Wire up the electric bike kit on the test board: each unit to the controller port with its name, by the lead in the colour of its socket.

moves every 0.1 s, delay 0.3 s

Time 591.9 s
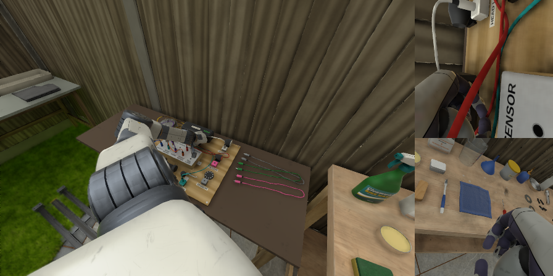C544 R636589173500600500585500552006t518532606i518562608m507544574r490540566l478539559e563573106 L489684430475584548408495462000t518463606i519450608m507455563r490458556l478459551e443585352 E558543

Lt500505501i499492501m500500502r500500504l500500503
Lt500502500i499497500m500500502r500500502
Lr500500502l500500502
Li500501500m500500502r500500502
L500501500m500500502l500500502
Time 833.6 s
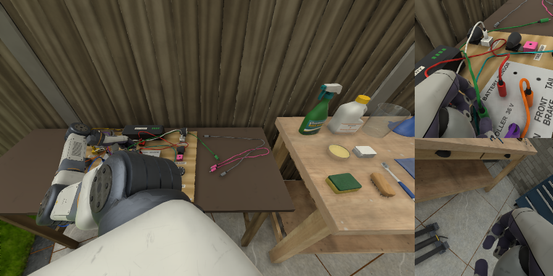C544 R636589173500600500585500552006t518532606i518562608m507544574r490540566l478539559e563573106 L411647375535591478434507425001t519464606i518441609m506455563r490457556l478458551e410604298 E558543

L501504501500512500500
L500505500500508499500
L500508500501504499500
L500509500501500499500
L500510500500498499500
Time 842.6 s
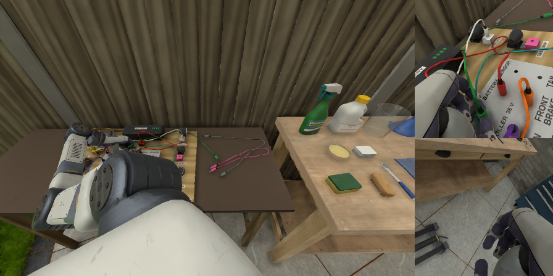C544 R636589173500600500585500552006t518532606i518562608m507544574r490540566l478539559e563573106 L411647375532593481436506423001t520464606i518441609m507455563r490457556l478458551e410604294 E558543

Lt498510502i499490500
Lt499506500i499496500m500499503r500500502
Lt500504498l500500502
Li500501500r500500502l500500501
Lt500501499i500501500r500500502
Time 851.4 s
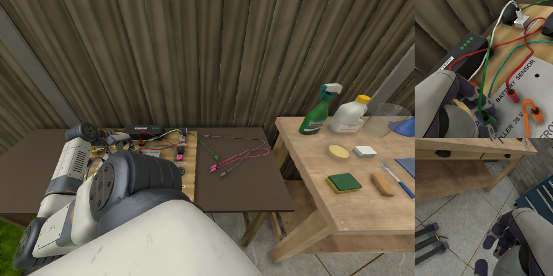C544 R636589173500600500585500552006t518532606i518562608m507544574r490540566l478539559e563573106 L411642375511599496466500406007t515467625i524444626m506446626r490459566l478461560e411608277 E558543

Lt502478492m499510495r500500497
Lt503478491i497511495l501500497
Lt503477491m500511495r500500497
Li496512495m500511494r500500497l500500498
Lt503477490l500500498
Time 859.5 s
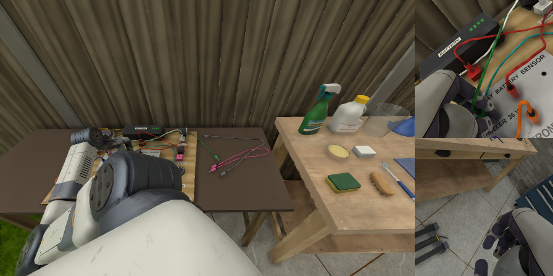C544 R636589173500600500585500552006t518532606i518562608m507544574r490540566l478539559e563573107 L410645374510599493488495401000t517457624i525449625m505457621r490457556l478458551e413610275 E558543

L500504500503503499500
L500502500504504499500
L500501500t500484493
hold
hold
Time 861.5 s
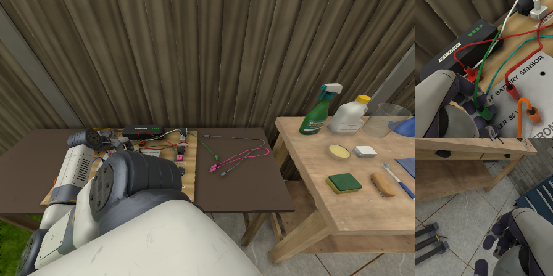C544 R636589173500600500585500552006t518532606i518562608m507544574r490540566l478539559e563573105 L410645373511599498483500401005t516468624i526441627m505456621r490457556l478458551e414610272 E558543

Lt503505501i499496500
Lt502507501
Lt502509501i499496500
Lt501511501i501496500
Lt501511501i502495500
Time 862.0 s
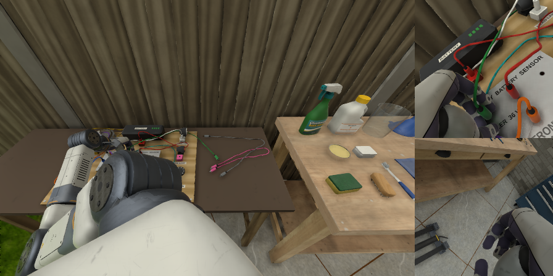C544 R636589173500600500585500552006t518532606i518562608m507544574r490540566l478539559e563573105 L410645373511599498483500401007t518468624i525437627m505456621r490457556l478458551e414610272 E558543

hold
Lt501509501
Lt501507501
Lt501506501i501500501
Lt501504501
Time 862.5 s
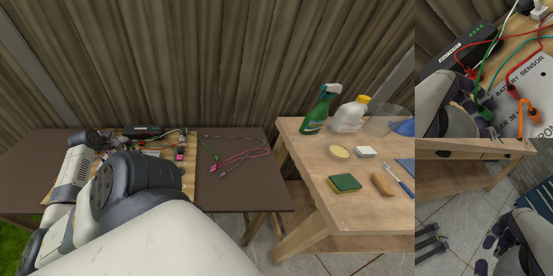C544 R636589173500600500585500552006t518532606i518562608m507544574r490540566l478539559e563573105 L410645373511599498483500401012t518470624i527430627m505456621r490457556l478458551e414610272 E558543

Lt501504501i500501500
Lt501504501
hold
L500501498t501506501
L500500499t500507501
L499499500t500508501
L499496500t500509501
L499493500t500508501
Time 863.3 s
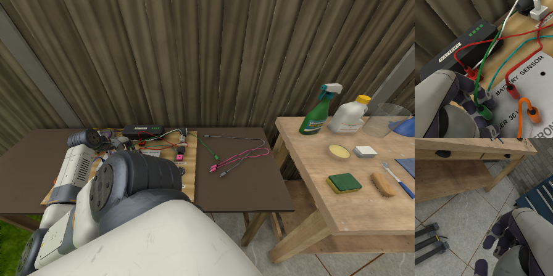C544 R636589173500600500585500552006t518532606i518562608m507544574r490540566l478539559e563573105 L410645373511599498483500401011t518469625i527431627m505456621r490457556l478458551e414610272 E558543

L500490500t500504500
L500489501t501500500
L501489501t502495499
L501489501t502491499
L501491501t498495499i498498499
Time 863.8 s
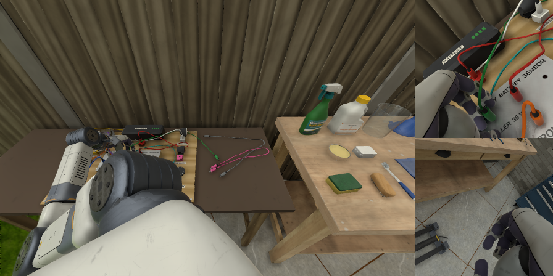C544 R636589173500600500585500552006t518532606i518562608m507544574r490540566l478539559e563573105 L410642374511599498484500401018t517476625i527431627m505456621r490457556l478458551e413610272 E558543

L501494501t497500500i498496500
Lt496503500i498496500
L500499500t498503500i498496500
Li498496499
Li498497499
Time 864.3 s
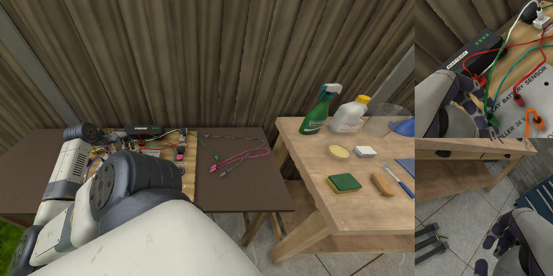C544 R636589173500600500585500552006t518532606i518562608m507544574r490540566l478539559e563573106 L410638374511599498484500401014t516471625i525428627m505456621r490457556l478458551e412608273 E558543

Lt500501500i498499499
Li498502499m500496500
hold
Lm500496500
Lm499495501
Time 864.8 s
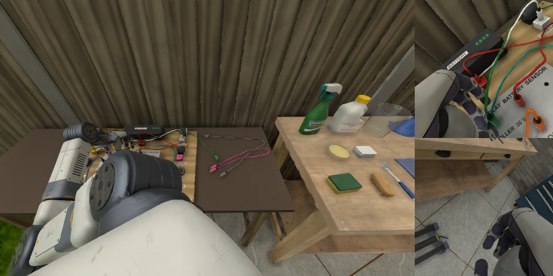C544 R636589173500600500585500552006t518532606i518562608m507544574r490540566l478539559e563573106 L410638374511599498484500401018t515473624i522424626m505456621r490457556l478458551e411608273 E558543

Lm499495502
Lm500494502
Lm500494502
Lm500495501
Lm500494501
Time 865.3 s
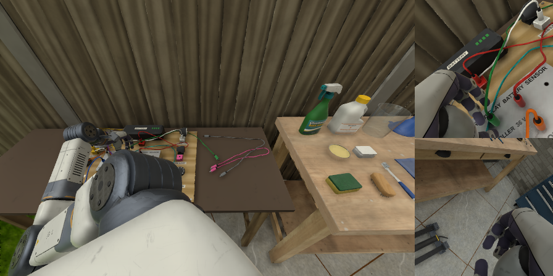C544 R636589173500600500585500552006t518532606i518562608m507544574r490540566l478539559e563573106 L410638374511599498484500401022t515473625i521426625m504448622r490457556l478458551e411608273 E558543

Lm500494501
Lm500494502
hold
hold
L501499501500501502500
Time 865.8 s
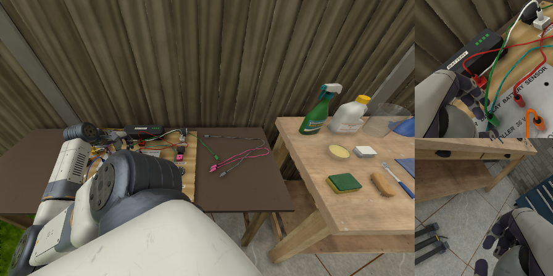C544 R636589173500600500585500552006t518532606i518562608m507544574r490540566l478539559e563573106 L410638374511599498484500401027t515474625i521426625m504438624r490457556l478458551e411608273 E558543

L503498502501501504500
L504497502501500504500
L504498501
L502499501500500501500
L501500500500500501500
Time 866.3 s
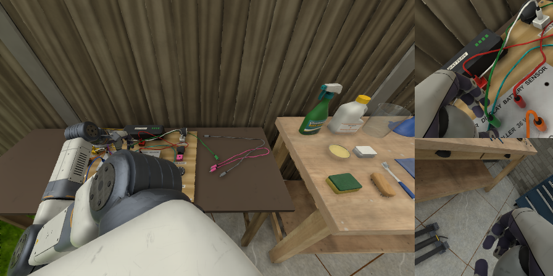C544 R636589173500600500585500552006t518532606i518562608m507544574r490540566l478539559e563573106 L411637375507600499483500402028t515474625i521426625m504436626r490457556l478458551e411608273 E558543

hold
hold
hold
Lt499498500i501502500m499502500
hold
Lt499497500
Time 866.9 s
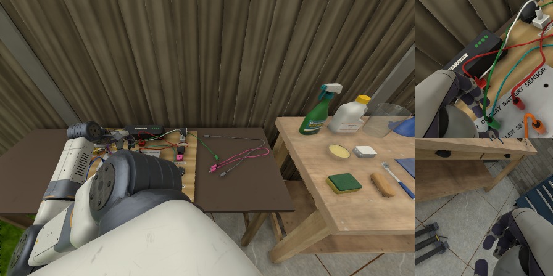C544 R636589173500600500585500552006t518532606i518562608m507544574r490540566l478539559e563573106 L411637375505600499483500401027t514473625i521427625m504436626r490457556l478458551e411608273 E558543

Lt500497500i501502500m500502500
Lt500497500
Lt501497500i500502500m500502500
Lt501497500m500502500
Lt501496500i500502500
Lt500496500m500502500
Lt500496500m500502500
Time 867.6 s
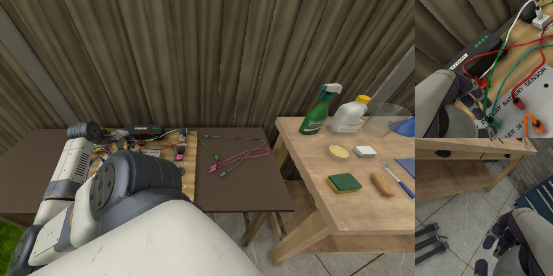C544 R636589173500600500585500552006t518532606i518562608m507544574r490540566l478539559e563573106 L411637375506600499483500401019t514468625i522430625m503439626r490457556l478458551e411608273 E558543

Lt501496499i500502500m501502499
hold
Lt500499500m500501500
Li500502500
hold
hold
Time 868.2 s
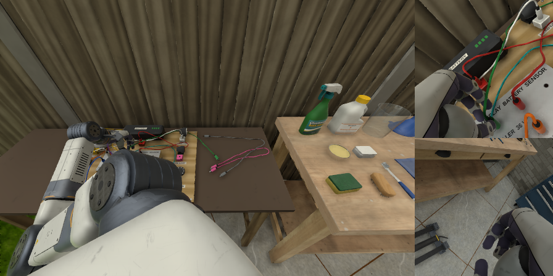C544 R636589173500600500585500552006t518532606i518562608m507544574r490540566l478539559e563573106 L411637375506600499483500401009t515462624i522433625m504443625r490457556l478458551e411608273 E558543

Li499502500
hold
hold
Li500502500
hold
hold
Li500502500
hold
hold
Li500502500m500502500
hold
Lm500502500
Li500502500
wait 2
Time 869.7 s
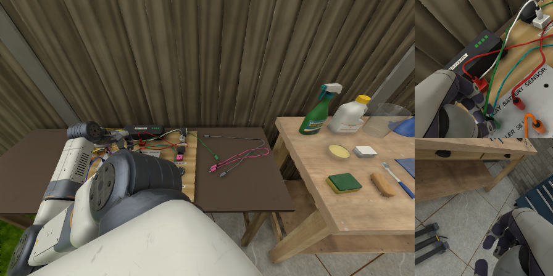C544 R636589173500600500585500552006t518532606i518562608m507544574r490540566l478539559e563573106 L411637375506600499483500401005t515462624i521440626m504445626r490457556l478458551e411608273 E558543

Li500502500
hold
hold
L500501500i500502500
hold
L500502500
Li500502500
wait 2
Lt501497500m500502499
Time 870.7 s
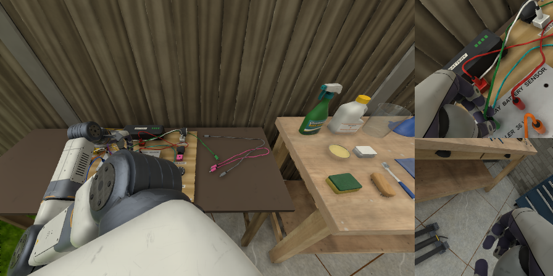C544 R636589173500600500585500552006t518532606i518562608m507544574r490540566l478539559e563573106 L411637375506600499483500401003t515462624i521444626m504445626r490457556l478458551e411608273 E558543

hold
Lt501496499
Lt500495498
Li499500500m500500499
Lt500495498
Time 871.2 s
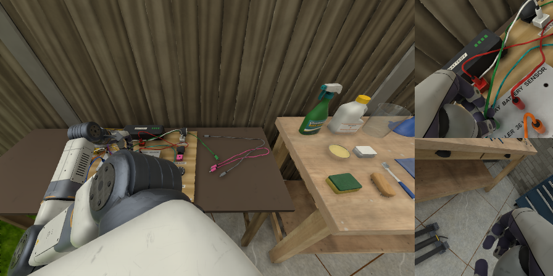C544 R636589173500600500585500552006t518532606i518562608m507544574r490540566l478539559e563573106 L411637375506600499483500401000t515461625i522445626m504447625r490457556l478458551e411608273 E558543

hold
Lm500501500
hold
Lt500498500
hold
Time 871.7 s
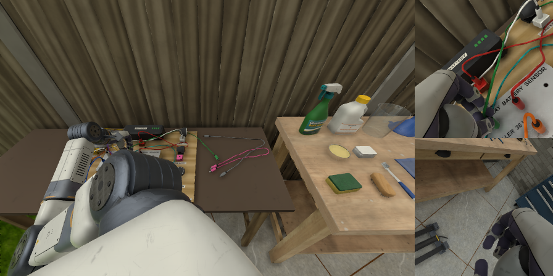C544 R636589173500600500585500552006t518532606i518562608m507544574r490540566l478539559e563573106 L411637375506600499483500401000t515458623i521443627m504447624r490457556l478458551e411608273 E558543

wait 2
L499501500t500501500
L499502500t500502500
hold
L500503500t500501499
Lt500499499m501499500
L499503500t501498499m501498500
hold
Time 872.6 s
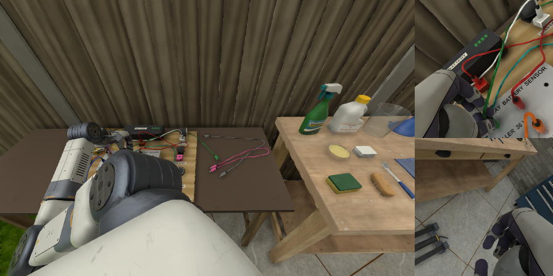C544 R636589173500600500585500552006t518532606i518562608m507544574r490540566l478539559e563573106 L411638375505600499483500401000t515460624i521443626m504448624r490457556l478458551e411608273 E558543

hold
hold
L500503500
L500504500
L500505500
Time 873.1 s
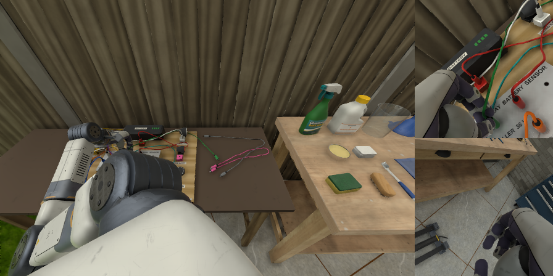C544 R636589173500600500585500552006t518532606i518562608m507544574r490540566l478539559e563573106 L411638375505600499483500401000t515460623i521444626m505448622r490457556l478458551e412608273 E558543

L500506500
L500507500
Lt500498501m499499503
Lt500497501m498498504
Lt500495501m497498504
L499507500t500493500m498496505
Lt501492498m499493506
Lt500495496m502493503
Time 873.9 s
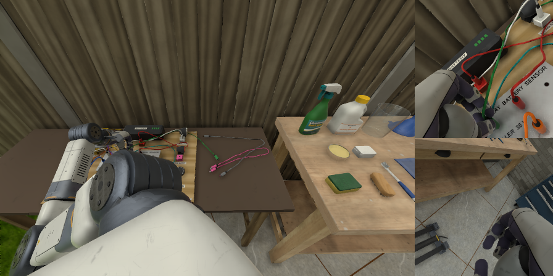C544 R636589173500600500585500552006t518532606i518562608m507544574r490540566l478539559e563573106 L411638375505600500483501401000t515461625i521444626m504450622r490457556l478458551e412608274 E558543

hold
Lt498505498m502500496
Lt497507499m502500496
L501506499t497508500m501501496
L500507499t497506502m500501499
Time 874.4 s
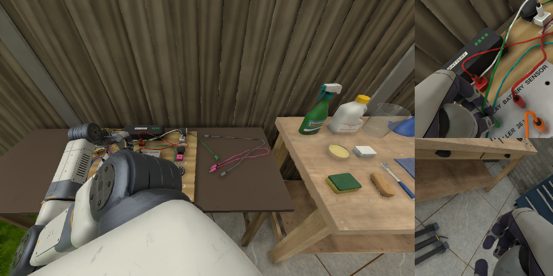C544 R636589173500600500585500552006t518532606i518562608m507544574r490540566l478539559e563573106 L411638375505600500483501401000t516456623i521441627m504447626r490457556l478458551e412608274 E558543

L499507499t500499502m499500502
L499508498t501495501m498501504
L498509498t502494500
Lt502492499m498499504
Lt503489498m500497504
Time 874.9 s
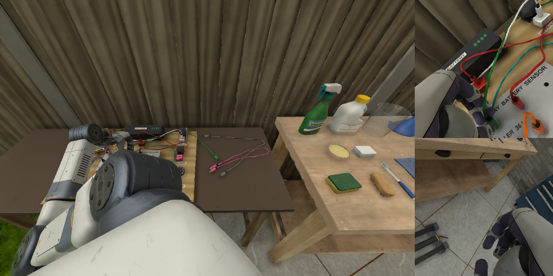C544 R636589173500600500585500552006t518532606i518562608m507544574r490540566l478539559e563573106 L411639376506600500483501401003t513465624i521444626m505449621r490457556l478458551e412609273 E558543

L499501501500500500500t504487496m501495502
Lt504486494m503496498
Lt505487493m504495498
Lm503498497
hold
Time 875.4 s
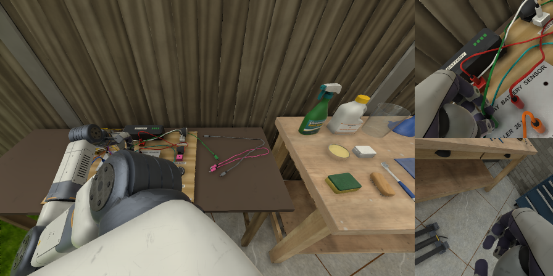C544 R636589173500600500585500552006t518532606i518562608m507544574r490540566l478539559e563573106 L411639375506600500483501401001t514459625i521440627m503446627r490457556l478458551e412609273 E558543

hold
hold
L500503499499500500500
L500503498498500500500
L499503497
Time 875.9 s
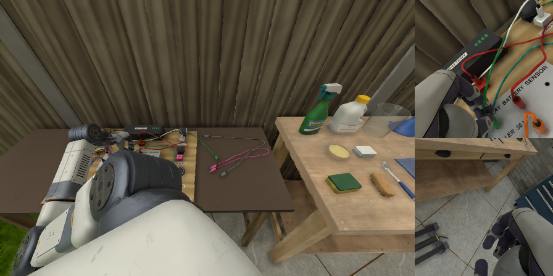C544 R636589173500600500585500552006t518532606i518562608m507544574r490540566l478539559e563573106 L411639375506600501483502401000t518454621i522438628m507441624r490457556l478458551e412609273 E558543

L498504496
L498504495
L498505495
hold
L498506497
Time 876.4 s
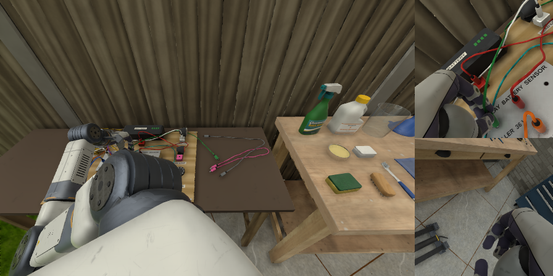C544 R636589173500600500585500552006t518532606i518562608m507544574r490540566l478539559e563573106 L411639375506600500483501401000t518453621i522437628m507440624r490457556l478458551e412608273 E558543

hold
hold
hold
hold
hold
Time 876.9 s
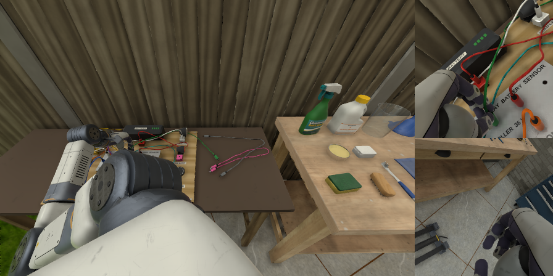C544 R636589173500600500585500552006t518532606i518562608m507544574r490540566l478539559e563573106 L411639374506600500483501401000t518453621i522436628m507441624r490457556l478458551e412609272 E558543

hold
hold
hold
hold
hold
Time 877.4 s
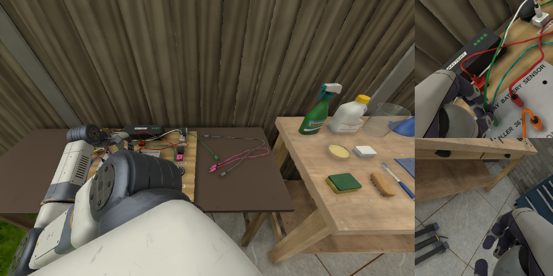C544 R636589173500600500585500552006t518532606i518562608m507544574r490540566l478539559e563573106 L411639374506600500483501401000t518453621i522436628m507441624r490457556l478458551e412609272 E558543

hold
L497505497
L497504497
L497504497t496510505m500503500
L497504497t494516506m499504500
L497504497t493520506
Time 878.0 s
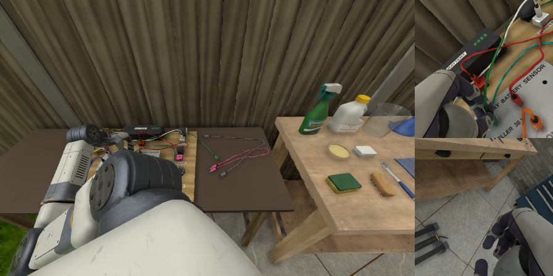C544 R636589173500600500585500552006t518532606i518562608m507544574r490540566l478539559e563573106 L411638374506600500483501401000t518453621i522436628m507441624r490457556l478458551e412609272 E558543

Lm499503500
Lt500499500
L500500500t503489498
Lt504487497
Lt503492497
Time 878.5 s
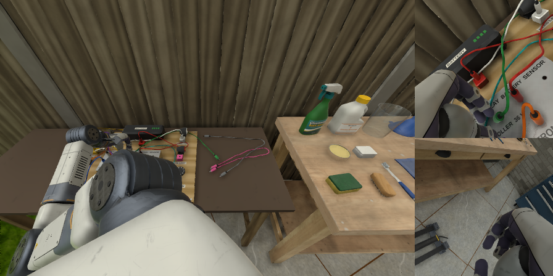C544 R636589173500600500585500552006t518532606i518562608m507544574r490540566l478539559e563573105 L410639373506600499483500401013t511474628i521444626m506446624r490457556l478458551e412608271 E558543

Lt502496498
hold
hold
hold
hold
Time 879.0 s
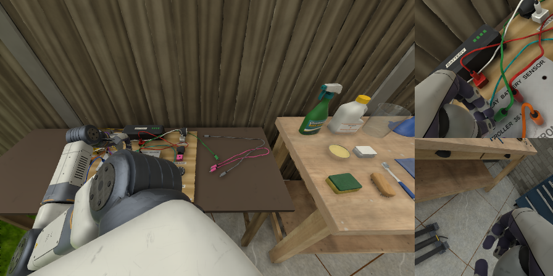C544 R636589173500600500585500552006t518532606i518562608m507544574r490540566l478539559e563573106 L410639373506600499483500401000t516459624i521444626m505447623r490457556l478458551e412608271 E558543

hold
hold
hold
hold
hold
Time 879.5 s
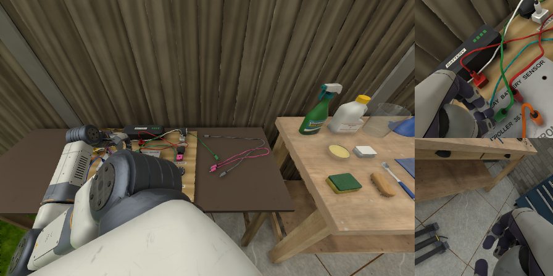C544 R636589173500600500585500552006t518532606i518562608m507544574r490540566l478539559e563573106 L410639373506600499483500401000t516459624i521444626m505447623r490457556l478458551e412608271 E558543

hold
hold
hold
hold
hold
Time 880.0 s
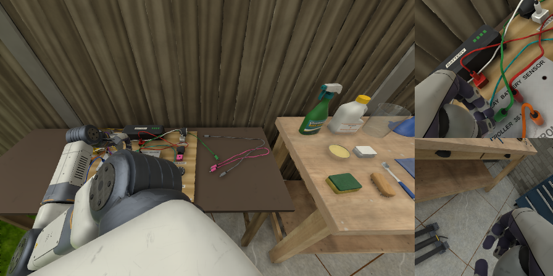C544 R636589173500600500585500552006t518532606i518562608m507544574r490540566l478539559e563573106 L410639373506600499483500401000t516459624i521444626m505447623r490457556l478458551e412608271 E558543

hold
hold
hold
hold
hold
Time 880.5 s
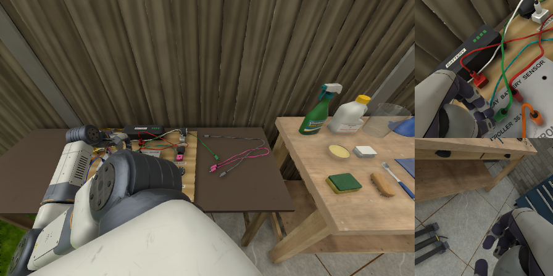C544 R636589173500600500585500552006t518532606i518562608m507544574r490540566l478539559e563573106 L410639373506600499483500401000t516459624i521444626m505447623r490457556l478458551e412608271 E558543

hold
hold
hold
hold
hold
